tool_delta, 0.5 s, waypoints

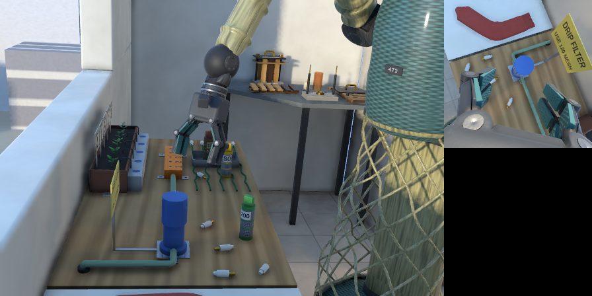R -36 400 1096, -20 93 -32, -85 -1 52, 90. Camera 633, 2 33 95, 100 -6 0

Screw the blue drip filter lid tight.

done
